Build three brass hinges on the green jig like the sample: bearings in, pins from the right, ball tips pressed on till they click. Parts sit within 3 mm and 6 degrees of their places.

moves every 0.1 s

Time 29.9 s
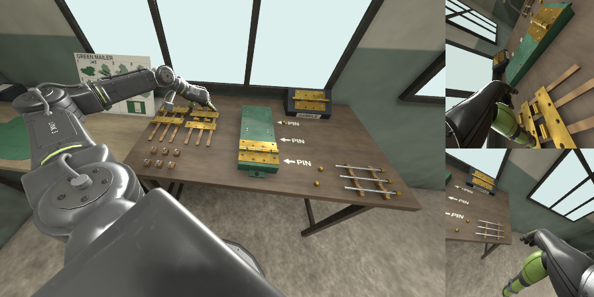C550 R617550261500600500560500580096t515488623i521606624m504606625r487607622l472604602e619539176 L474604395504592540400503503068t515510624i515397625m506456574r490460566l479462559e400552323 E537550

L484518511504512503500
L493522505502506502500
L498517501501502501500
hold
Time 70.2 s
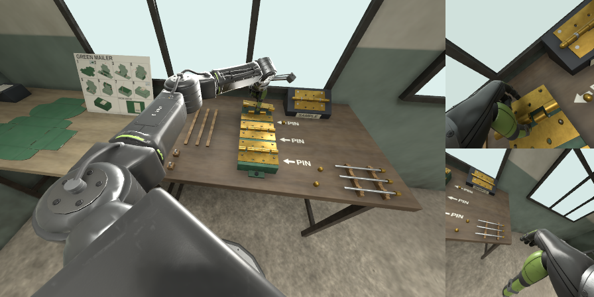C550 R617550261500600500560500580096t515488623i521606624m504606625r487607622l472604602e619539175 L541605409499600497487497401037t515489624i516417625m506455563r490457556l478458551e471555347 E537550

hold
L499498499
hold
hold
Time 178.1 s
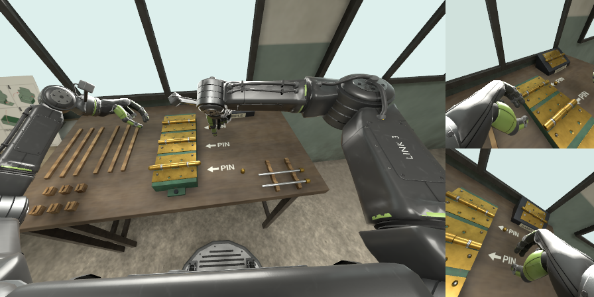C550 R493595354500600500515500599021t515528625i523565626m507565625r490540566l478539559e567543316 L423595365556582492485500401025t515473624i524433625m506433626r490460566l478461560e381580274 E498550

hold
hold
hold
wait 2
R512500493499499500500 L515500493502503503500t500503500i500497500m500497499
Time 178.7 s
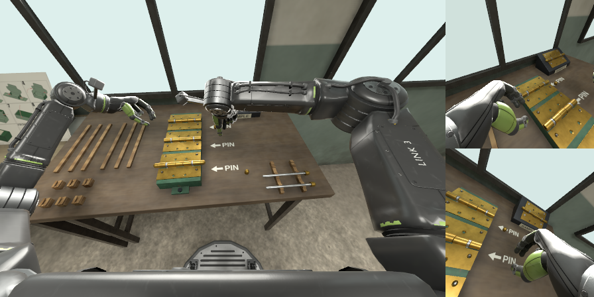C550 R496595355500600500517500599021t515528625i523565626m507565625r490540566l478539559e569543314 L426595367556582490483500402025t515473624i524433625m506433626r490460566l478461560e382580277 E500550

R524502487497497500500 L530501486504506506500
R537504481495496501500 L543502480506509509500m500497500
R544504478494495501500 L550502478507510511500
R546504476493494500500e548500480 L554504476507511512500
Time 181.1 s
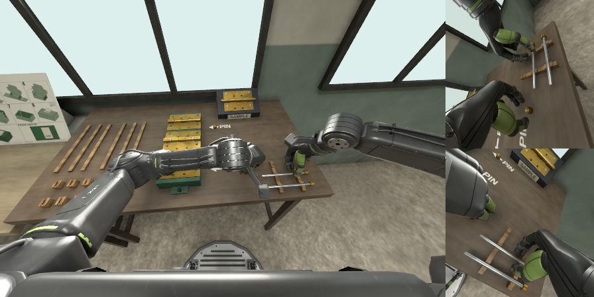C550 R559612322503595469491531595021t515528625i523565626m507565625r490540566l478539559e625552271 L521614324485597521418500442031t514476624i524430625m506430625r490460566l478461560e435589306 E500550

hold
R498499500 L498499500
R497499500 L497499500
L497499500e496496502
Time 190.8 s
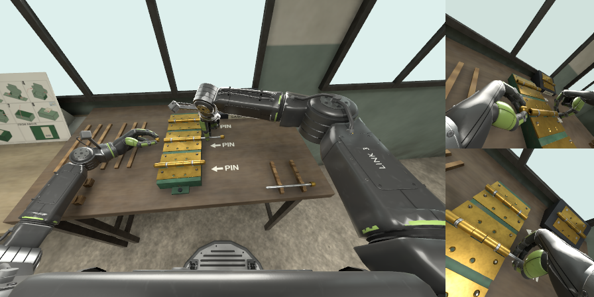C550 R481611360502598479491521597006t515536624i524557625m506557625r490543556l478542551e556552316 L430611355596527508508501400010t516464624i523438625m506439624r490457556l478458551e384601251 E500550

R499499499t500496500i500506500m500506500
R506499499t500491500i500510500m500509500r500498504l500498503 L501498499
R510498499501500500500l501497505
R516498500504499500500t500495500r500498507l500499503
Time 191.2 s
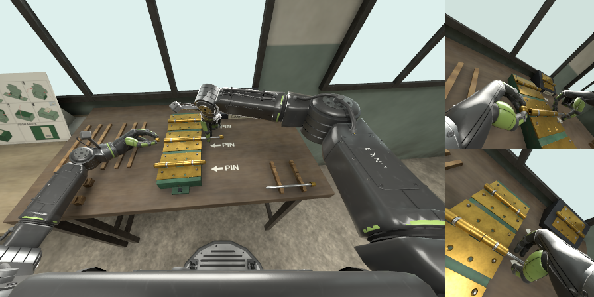C550 R483611360502598481491519598024t515527624i524566625m506566625r490541559l478540554e557552316 L430611355596527508508501400010t516464624i523438625m506439624r490457556l478458551e384601251 E500550

R521498499507499501500i500501500r500500504l501499505
R525498499509500501500r500500504
R527498500510500501500l501499504e528496496
R525498500510500501500r500500502l500500502
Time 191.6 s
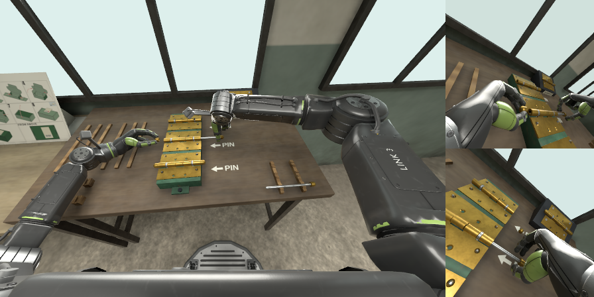C550 R494610361501600494490506599025t515527624i524567625m506567625r490541564l479539559e569552315 L429611355596527508508501400010t516464624i523438625m506439624r490457556l478458551e384601251 E500550

R520498499508500501500
R512499499504500500500r500499501
Rr500499501
R501499499
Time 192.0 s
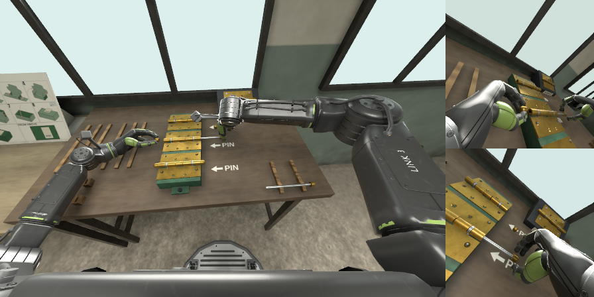C550 R497610361500600500490500600025t515527624i524567625m506567625r490540566l479539559e574551314 L429611355596527508508501400010t516464624i523438625m506439624r490457556l478458551e384601251 E500550

hold
Rt500504500i500496500m500496500
hold
Rt500504500i500496500
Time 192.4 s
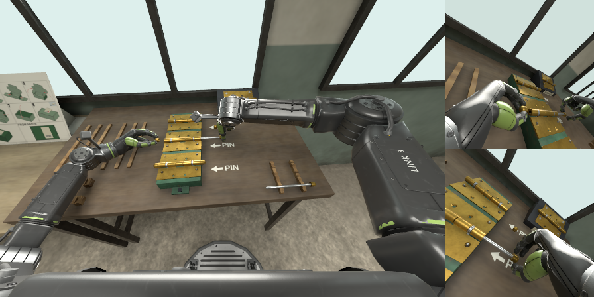C550 R497610361500600500490500600018t515530624i524563625m506563625r490540566l479539559e575551314 L429611355596527508508501400010t516464624i523438625m506439624r490457556l478458551e384601251 E500550

Rt500503500i500496500m500496500
Rt500503500i500496500
Rt500503500i500496500m500496500
Rt500499500i500501500m500496500
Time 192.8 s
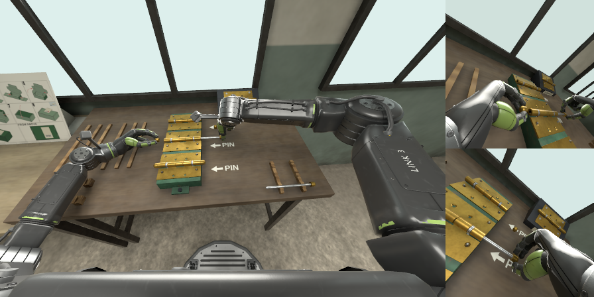C550 R497610361500600500490500600013t515532624i524560626m506559625r490540566l479539559e575551314 L429611355596527508508501400010t516464624i523438625m506439624r490457556l478458551e384601251 E500550

Rm500496500
Rm500496500
Rm500496500
Rm500496500
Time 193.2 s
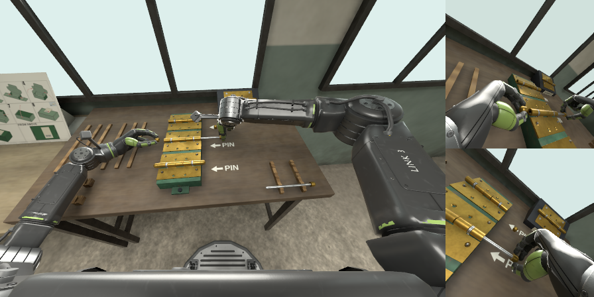C550 R497610361500600500490500600012t515531624i524562625m506554625r490540566l479539559e575551314 L429611355596527508508501400010t516464624i523438625m506439624r490457556l478458551e384601251 E500550

Rm500496500
Rt501503500i499499500m501500500
Rt501508498i499496499m500499499r500500499l500500499
Rt501511498i499495499m500498498r500500497l501500497
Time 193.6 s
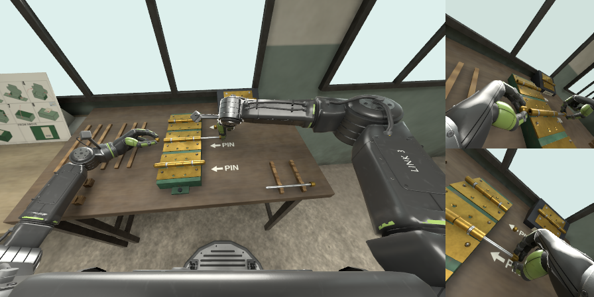C550 R497610361500600500490500600008t515534624i523561625m506552625r490540565l478539559e574551314 L429611355596527508508501400010t516464624i523438625m506439624r490457556l478458551e384601251 E500550

Rt500505499i500497499m500499499
R499499499i500496499r500500497 Lt499494498i500502499
R491499498t500504499i499495499r500500497l500500498
R480500497501500500500t501505498m500499500l500500498
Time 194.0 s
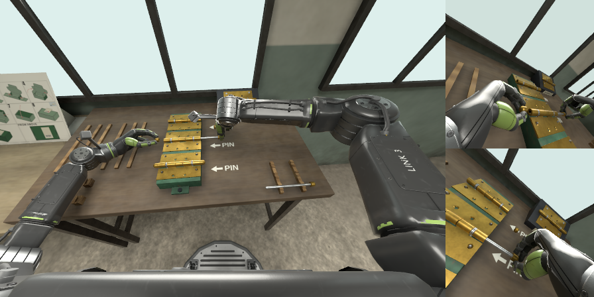C550 R494610361500600500490500600007t515534624i524561626m506552624r490540561l479539556e573551314 L429611355596527508508501400009t516463623i524438625m506439624r490457556l478458551e384601251 E500550

R473500497t501506498r500500497l500500498
R471500497t501508498i499494498m500498500r500500497l500501498
R472500497t501509498i500493498l501501498e474499504
R476500497501499501500t502510497r500501498l500501498 L502499499
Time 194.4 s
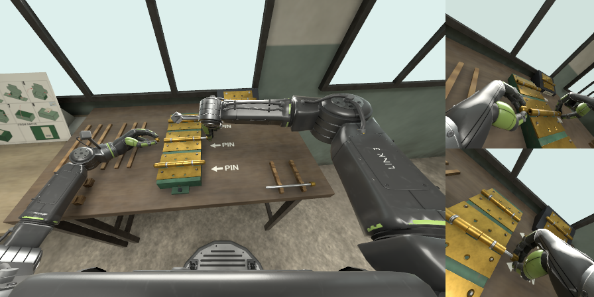C550 R482610360500600501490499600006t515534624i524560625m506550624r490540558l479540553e562552316 L429611355596527508508501400009t516463623i524438625m506439625r490457556l478458551e384601251 E500550

R482500497t502511497l500501498 L506500498
R488500498 L510501498499500501500
R495500499i498493498r499501499l500501499 L511501499
L509499500
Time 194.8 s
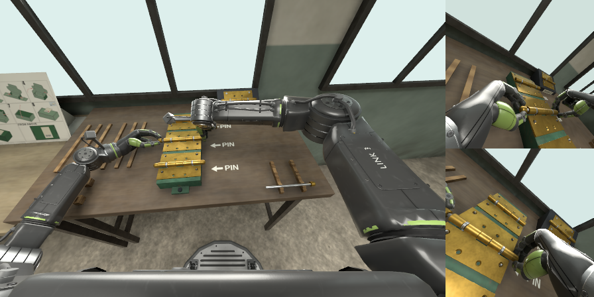C550 R478610359500600501490499599005t515534624i524560626m506550624r490541557l478541551e557552317 L433612354596528508508500400009t515463623i524438625m506439624r490457556l478458551e384601251 E500550

R500500499500500500500 L507499499
Rr500501499 L504499499
Lt502493498i500502500m499504499
Lt502492498m499505499
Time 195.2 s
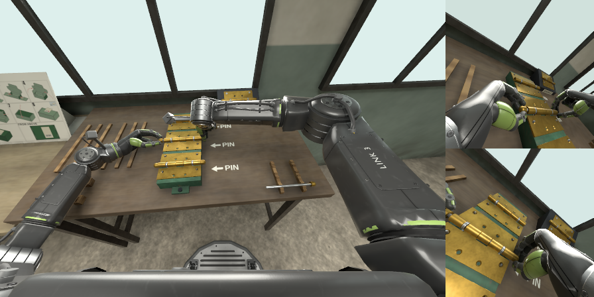C550 R478610359500600501490499599005t515535624i523560626m506550624r490542556l478542551e557552317 L433612354596528508508500400009t515463623i524439625m506439624r490457556l478458551e384601251 E500550

Rt502513496i499491497m500498499r500501500 Lt502488496i500504499m499506498
Rt503522492i498487495m499494497 L504499499t503480492i499509498m500510496r500500501l500501501
R499501499t504526489i498485494m499492496 L505499499t503476489i498511496m500512494
R498501499t504527489i497484494m499492496 L506499499t503476489m500513494
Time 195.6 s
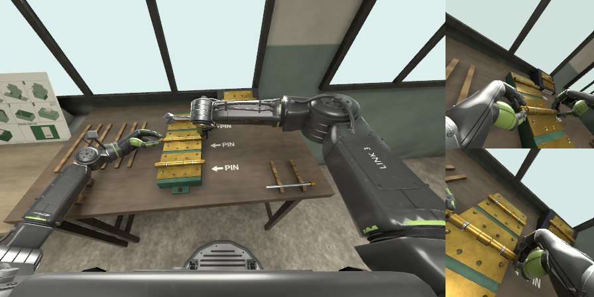C550 R478610359500600501490499600002t514536624i524560625m506545622r490543556l478542551e557552317 L434612355596528508508500400006t516461623i524440625m506440624r490457557l478459552e384601251 E500550

R497500499t505527488i497483493m500497499 L507499499i498510496m500514494r500500499l501500500
R496500498m500499500 L509500499
R494501498i498482493 L510499499
R493501497 L512499499
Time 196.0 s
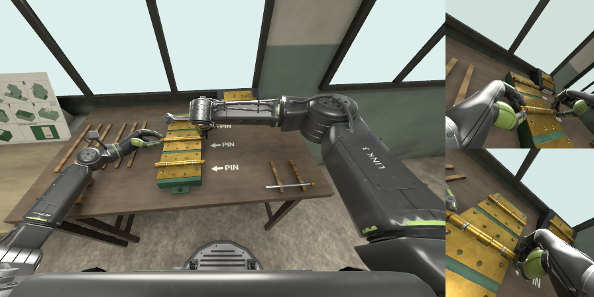C550 R478610359501600501491499600001t514536624i523560625m506544621r490543556l478542551e556552317 L435612355596528508509500400006t516461623i525441625m506440624r490457556l478459551e384601251 E500550

R491500497t504526489i498485495m499495497 L513499499
R490501497 L513499499
R490501496 L514499498t502477490i497511496m499513495
hold
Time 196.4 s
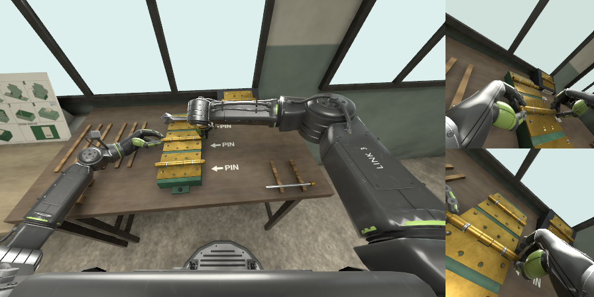C550 R477610359502600501492499600001t511536623i522560626m504543621r490543556l478542551e555552317 L436612355595528509510500400006t516462623i524442624m505440624r490457556l478459551e384601251 E500550

L513500499
hold
hold
R494501497t506524490m502497498 L505501498t499480491i498508497m501511496l500499499
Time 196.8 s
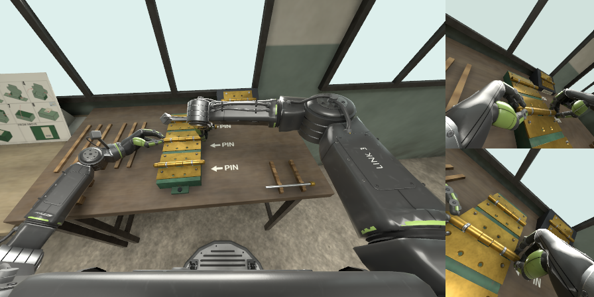C550 R477610359501600501492499600001t512536623i522560626m504543621r490543556l478542551e554552317 L436611355596528509509500400003t520460623i523443624m504440624r490457556l478459551e384601251 E500550

R497501498t506522491i500487495m502499499 L502501498t498482493i499507498m501510497
R500501499t505520492 L498501499t498485494i499506498m501509497
R500500499t502515495i499491497m499499499 L495501499t498489496i499505499m501507498
R501501500t500505499i498497500m500499500 L494500499t499496498i499502499m500503498
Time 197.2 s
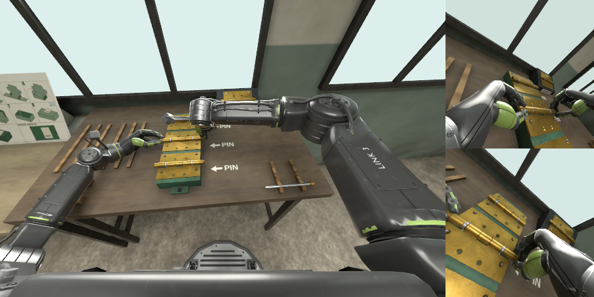C550 R477610359500600501490499600002t514536624i524561626m506545621r490543556l478542551e556552317 L435612354596527507508500400005t520461623i524442624m505439626r490457556l478458550e384602251 E500550

R503501500t499499500i499501500m500501500 L493499499t500501500i499499500m499500499
Rt499497500i499503500m500503500 Lt500503500i500497500m499498499
Rt499495499i499505499m500505500 Lt499504500i500496500m500496500
R502499500t501492500i500508499m501519503r500499502l501498502 Lt497509500i500493500m501494500r500501504l500500503
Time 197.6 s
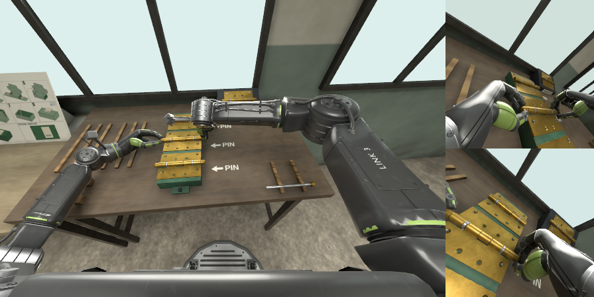C550 R478610359500600501490499599009t513531624i523565626m506547620r490543556l478542551e557553316 L434612354596528508508500400012t520465623i524438625m504436625r490457556l478458551e385601251 E500550

Rt501494500i501503499m501524504r500498506l500498505 L501499499t496508501i500493500m501497500l500502503
Rt501498501i501499500m500523504r500499504l500499504 Lt497506501i500497501m501499500r500502507l501503506
R505493499m500507502l500499503 L495494499t498503501i500499501r500501504l500501503
R511485500m500498501r500500502l500500502 L485488498r500500504l501502503
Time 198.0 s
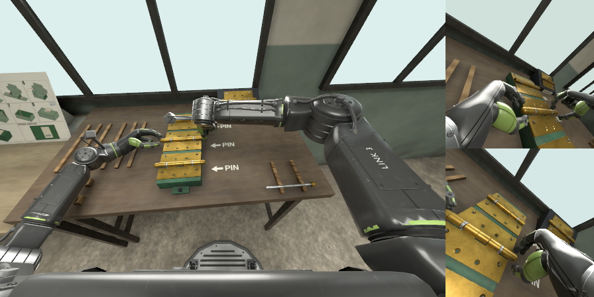C550 R480609359500600501490499599025t514528624i524566625m506570625r490541561l478539556e558552316 L432611354596528508508500400024t516472624i524433626m506434625r490459562l478460556e384601251 E500550

R516476500t501501500m500495500e514485499 L481483497500500505500t499501500m501499500r500500502l501501503e496495499
R520469500r500500502l501500502e517481498 L484482497499500512500r500500502e481473499
R519470500499501500500r500500502l501500502e516483497 L489482498499500516500r500500502e474461501
R515477499r500500502 L492484499499500517500r500500502l500500501
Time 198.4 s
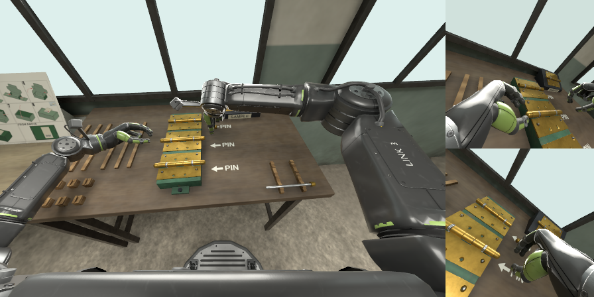C550 R487597360500600500491500600022t515528624i524565625m506566625r490541564l479539558e565545316 L425604354589544507508500400025t515473624i523433626m506433625r490459565l479461559e377591251 E500550

R508486499r500500502l500500502 L494486499499500517500
R504494499r500499501 L494485499499500517500
Rr500499501 L495485499499500517500
R501499499r500499501 L495485498499499517500
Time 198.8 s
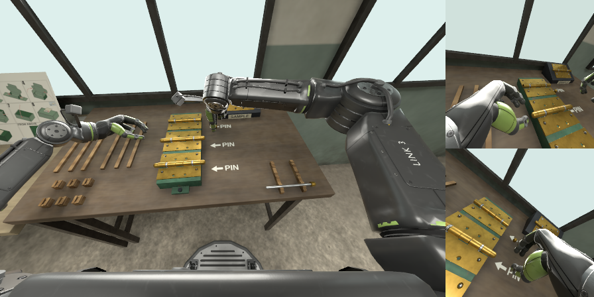C550 R488595360500600500491500600022t515528624i524565625m506566625r490540565l478539560e567544315 L421600354575565506508500400025t515473624i523433626m506433625r490459566l479461559e372579252 E500550

L495486498499499517500
L495487499499500516500
L496488499499500514500
L497491499499500511500
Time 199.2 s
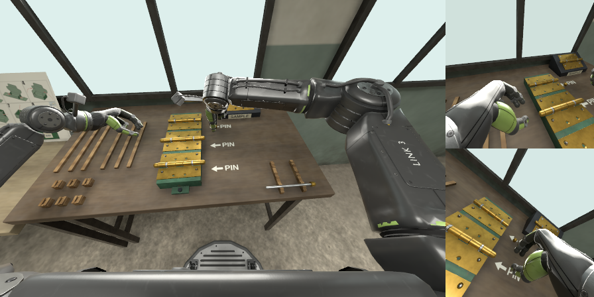C550 R488595360500600500491500600022t515528624i524565625m506566625r490540566l478539560e567544315 L418595353559581506509501400025t515473624i523433626m506433625r490459566l479461559e370573254 E500550

L499494499500500506500
L500497499
hold
hold
hold
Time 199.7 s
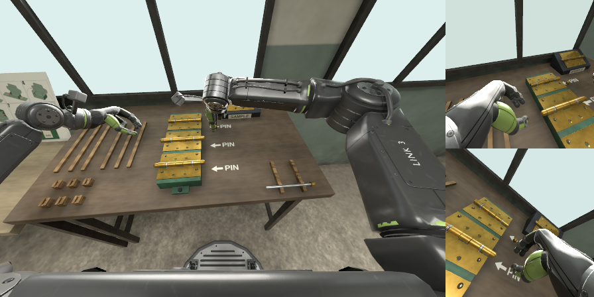C550 R488595360500600500491500600022t515528624i524565625m506566625r490540566l478539560e567544315 L418595353556582506509501400025t515473624i523433626m506433625r490459566l479461559e370572255 E500550

B503504494
B511515479
B520527461
B526535451
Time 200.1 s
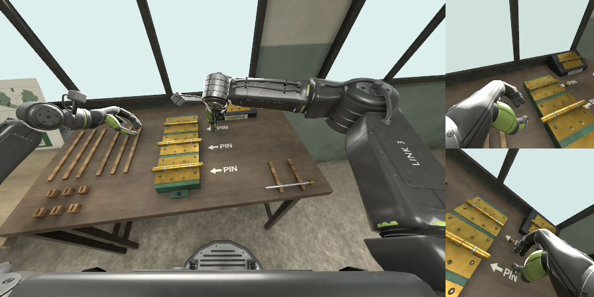C550 R487594360500600501491499600022t515528624i524565625m506566625r490540566l478539560e565544317 L417594354556583506509501400025t515473624i523433626m506433625r490459566l479461559e368572257 E500550

B526536451
B521529461
B511515479
hold
